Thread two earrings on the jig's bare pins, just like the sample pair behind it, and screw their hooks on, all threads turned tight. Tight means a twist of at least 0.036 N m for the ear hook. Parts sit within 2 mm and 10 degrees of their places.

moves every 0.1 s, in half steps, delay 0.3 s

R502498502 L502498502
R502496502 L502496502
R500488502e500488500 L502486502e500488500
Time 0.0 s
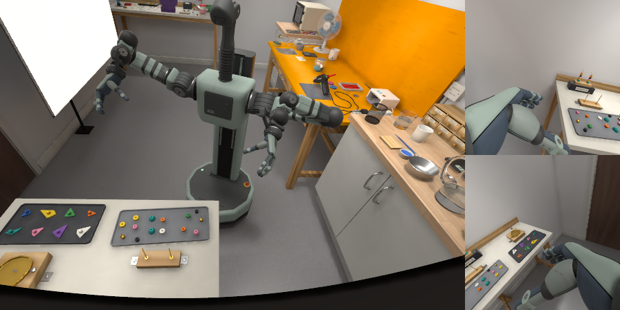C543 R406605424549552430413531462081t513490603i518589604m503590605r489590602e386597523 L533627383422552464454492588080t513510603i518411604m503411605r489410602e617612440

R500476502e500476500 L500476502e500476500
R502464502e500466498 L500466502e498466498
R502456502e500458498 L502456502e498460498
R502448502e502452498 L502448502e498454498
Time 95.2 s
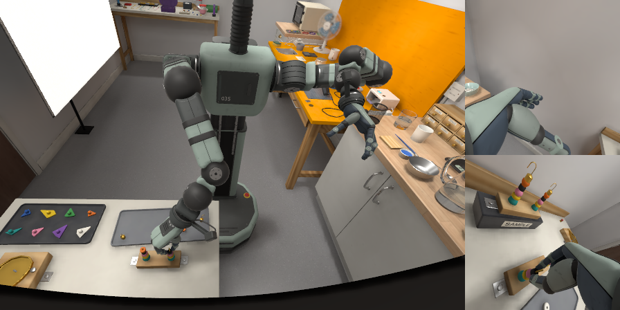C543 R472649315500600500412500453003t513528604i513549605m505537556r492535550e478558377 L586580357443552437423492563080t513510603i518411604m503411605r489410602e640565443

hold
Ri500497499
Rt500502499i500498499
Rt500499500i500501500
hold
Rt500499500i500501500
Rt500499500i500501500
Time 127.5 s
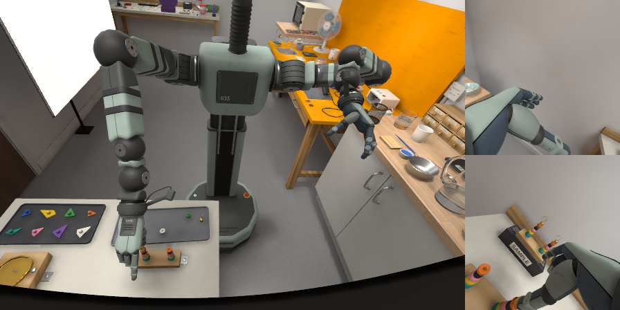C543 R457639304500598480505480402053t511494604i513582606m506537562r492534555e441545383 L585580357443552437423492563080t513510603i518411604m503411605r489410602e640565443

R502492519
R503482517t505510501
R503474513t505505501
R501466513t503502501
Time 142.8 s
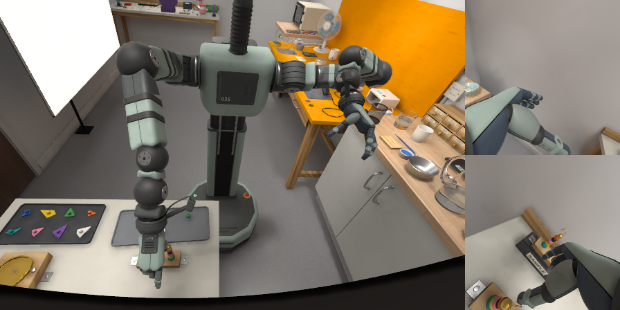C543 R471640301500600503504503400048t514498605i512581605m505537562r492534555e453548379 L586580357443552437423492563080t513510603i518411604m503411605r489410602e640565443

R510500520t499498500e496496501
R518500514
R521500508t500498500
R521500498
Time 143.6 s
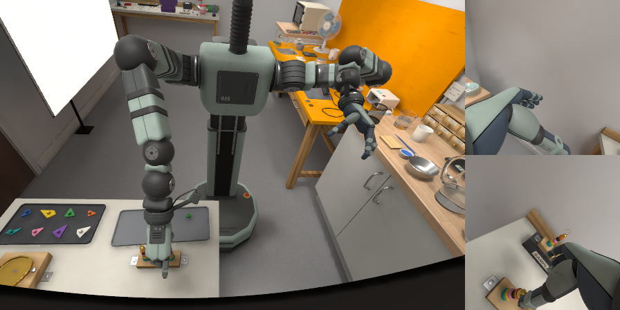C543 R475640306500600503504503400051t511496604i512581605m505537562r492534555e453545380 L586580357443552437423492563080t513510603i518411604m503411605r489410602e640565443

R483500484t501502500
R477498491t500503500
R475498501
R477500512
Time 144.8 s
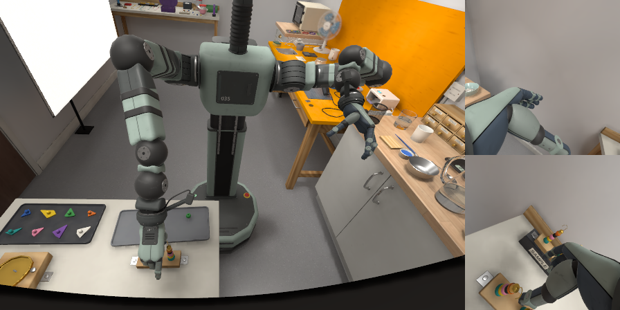C543 R471640306500600503504503400048t511498604i512581605m505537562r492534555e451545381 L586580357443552437423492563080t513510603i518411604m503411605r489410602e640565443

R513498484t502500500
R506498481
R496498481t502501500
R485500483t501502500
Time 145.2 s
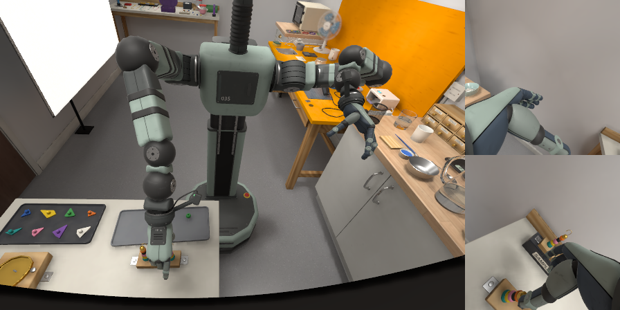C543 R475640305500600503504503400051t511496604i512581605m505537562r492534555e453546380 L586580357443552437423492563080t513510603i518411604m503411605r489410602e640565443

R478500487
R476500497
R476500507t499501500
R478498516
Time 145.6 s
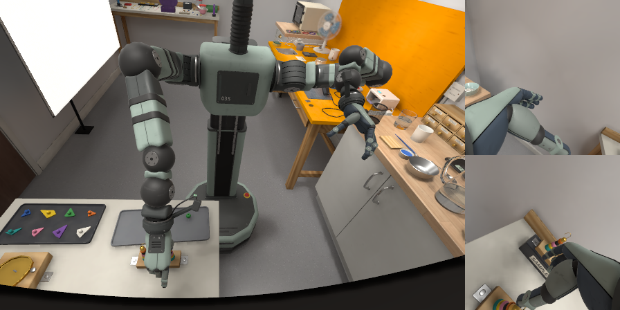C543 R474640301500600503504503400050t514496604i512581605m505537562r492534555e455548379 L586581357443552437423492563080t513510603i518411604m503411605r489410602e640565443

R485498521t498501500
R495498524t498500500
R501498523
R503498515t500499500
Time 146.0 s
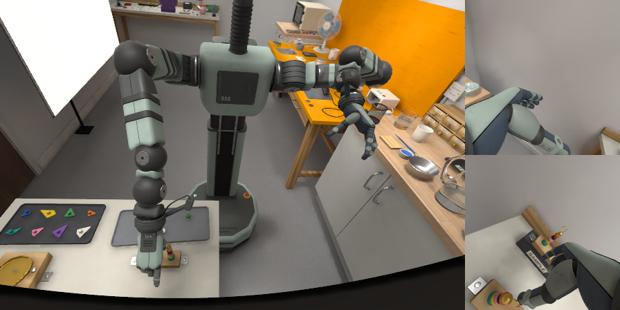C543 R470640302500600503504503400048t514498604i512581605m505537562r492534555e452548379 L586580357443552437423492563080t513510603i518411604m503411605r489410602e640565443

hold
hold
Rt502498500
R501498504498500500500
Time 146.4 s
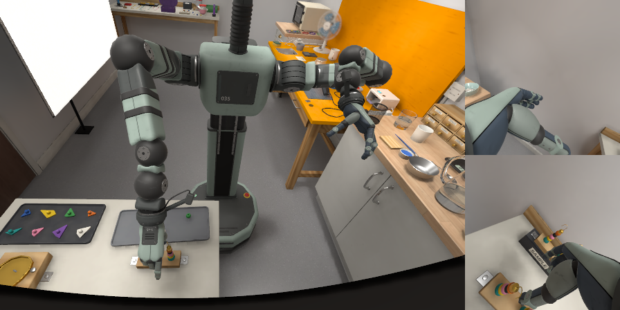C543 R470640306500600503504503400048t512499604i512581605m505537562r492534555e451545381 L586580357443552437423492563080t513510603i518411604m503411605r489410602e640565443

R506496509486500499500t503498500
R512492513474500499500t503499500
R514490513472502498500
R517492508474502499500
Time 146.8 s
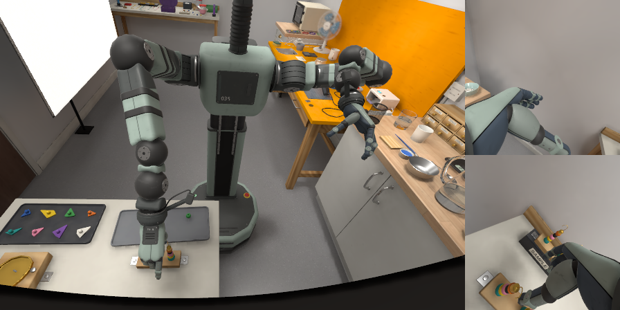C543 R471640306500600501504501400049t512498604i512581605m505537562r492534555e451545381 L586580357443552437423492563080t513510603i518411604m503411605r489410602e640565443

R517496497482500498500
R516498491490500498500
R511498486496500499500
R505498485t505503501
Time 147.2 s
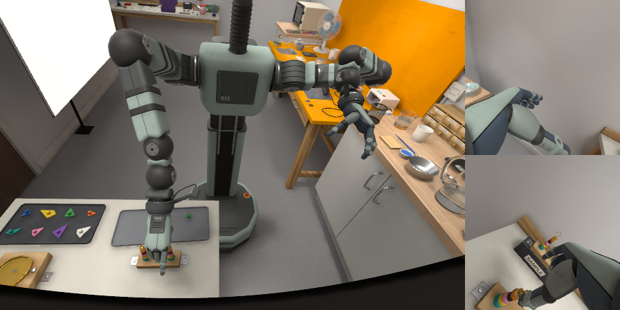C543 R474639307501598482504482402050t511497604i512581605m505537562r492534555e450543382 L585580357443552437423492563080t513510603i518411604m503411605r489410602e640565443

Rt506506502
Rt505508502
Rt505510502
Rt505512502
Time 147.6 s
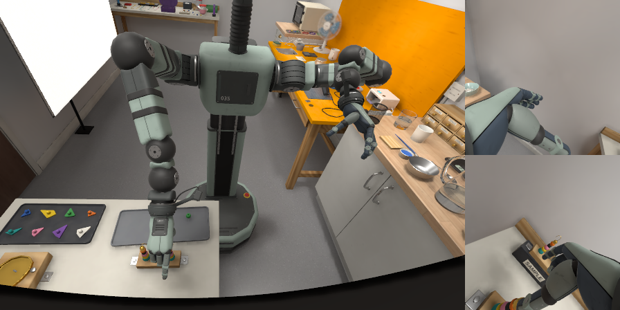C543 R475638305501598479504479402055t511491603i512581605m505537562r492534555e451544381 L585580357443552437423492563080t513510603i518411604m503411605r489410602e640565443

Rt505513503
R503498495t505513502
Rt505513502
Rt506515503
Rt505515502
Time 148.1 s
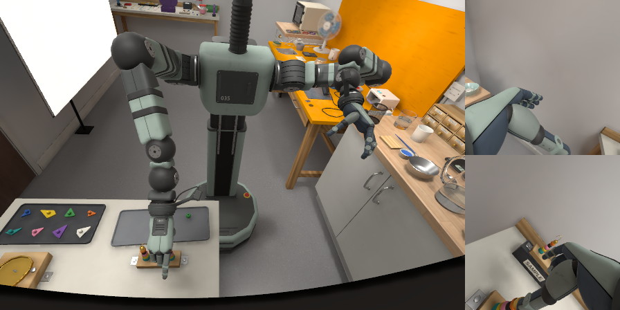C543 R475638305501598480504480402054t511492603i512581605m505537562r492534555e451544381 L585580357443552437423492563080t513510603i518411604m503411605r489410602e640565443

hold
Rt505517503
R501498494
R502498502t506517503
R500496510t506518502
R501496516
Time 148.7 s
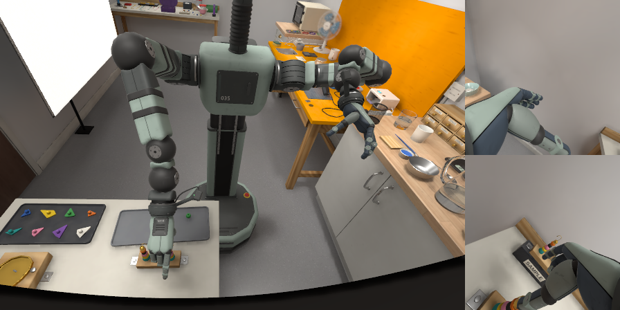C543 R475639305501598480504480402053t511494604i512581605m505537562r492534555e451544381 L585580357443552437423492563080t513510603i518411604m503411605r489410602e640565443

R500494518t505513501
R501484516t505509501
R499474514t504505500
R490464516503506496500t502501500
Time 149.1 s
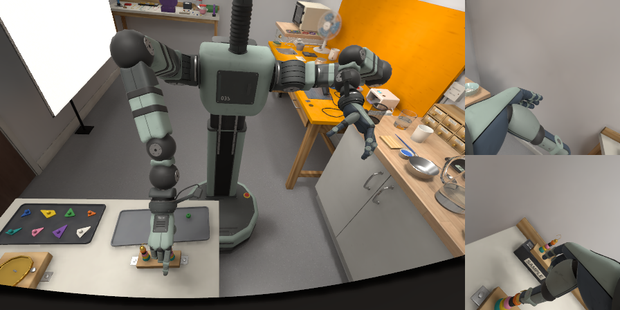C543 R475639307501598479504479402044t512502605i512581605m505537562r492534555e451543382 L585580357443552437423492563080t513510603i518411604m503411605r489410602e640565443

R475460523506512493500t499493499
R448460526511524486500t497489499
R425462527517534479500t497489499e441478537
R417464528517538475500
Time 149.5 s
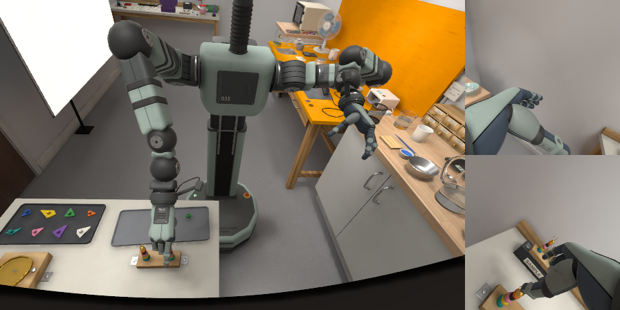C543 R475634311502598480502480402037t516510606i512581605m505537562r492534555e449538385 L586580357443552437423492563080t513510603i518411604m503411605r489410602e640565443

R419468528513538474500
R434474523510530480500
R456482517507520485500
R480490508504510493500
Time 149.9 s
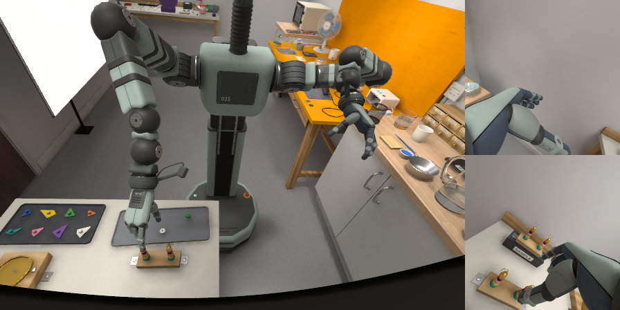C543 R461626317512599488478491403048t513498605i512581605m505537562r492534555e438533393 L586580357443552437423492563080t513510603i518411604m503411605r489410602e640565443

hold
R500500502500500500500
hold
hold
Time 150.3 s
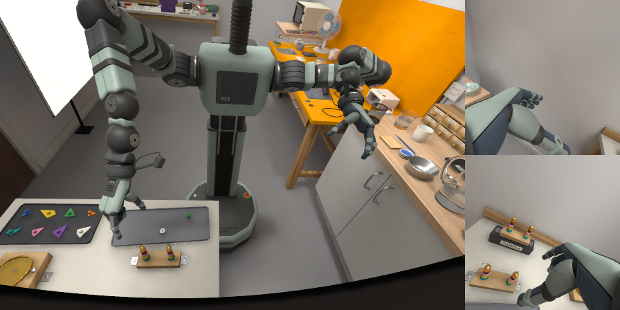C543 R451622320523597491462500408049t513497605i512581605m505537562r492534555e430531399 L585580357443552437423492563080t513510603i518411604m503411605r489410602e640565443

hold
hold
hold
hold
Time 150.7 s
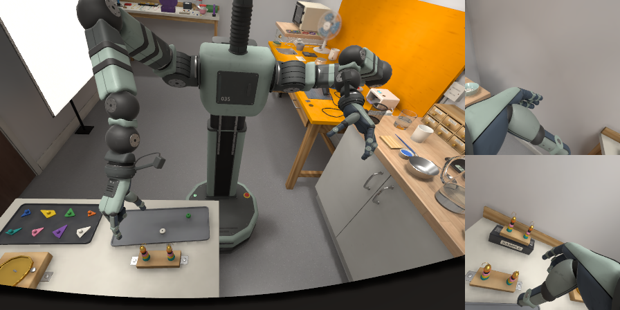C543 R451622320523597491462500408049t513497605i512581605m505537562r492534555e429531399 L586580357443552437423492563080t513510603i518411604m503411605r489410602e640565443

hold
hold
hold
hold
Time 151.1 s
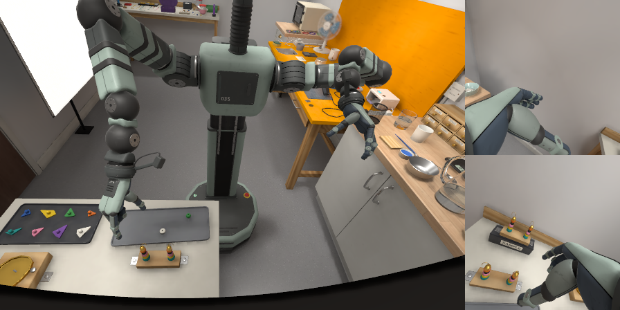C543 R451622320522597491462500408049t513497605i512581605m505537562r492534555e429531399 L586580357443552437423492563080t513510603i518411604m503411605r489410602e640565443

hold
hold
hold
hold
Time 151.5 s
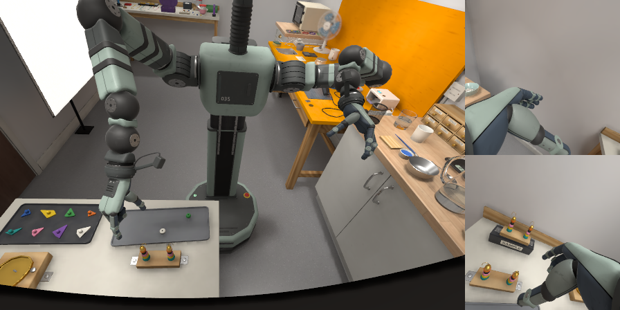C543 R451622320522597491462500408049t513497605i512581605m505537562r492534555e429531399 L586580357443552437423492563080t513510603i518411604m503411605r489410602e640565443

done
